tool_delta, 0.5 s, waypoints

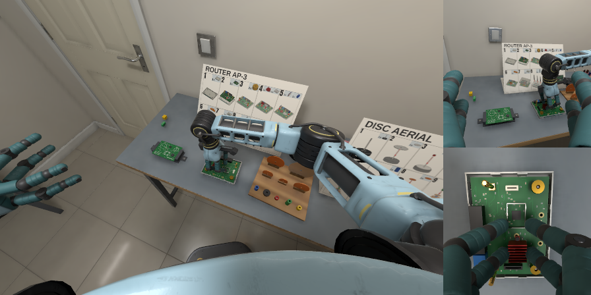R -8 565 316, 20 98 -7, -35 0 -94, 16, tips 19 -17 131, 19 16 131, -19 17 131, -19 -16 131. L -339 275 168, 59 7 80, 80 -7 -59, 112, tips 19 66 131, 19 -66 131, -19 -66 131, -19 66 131. Base. Camera 1456, 0 81 58, 100 0 0

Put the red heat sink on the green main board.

R496499509500500499499t500500501i500500500m500485495r500513495 L500500500500500500500 B500500500
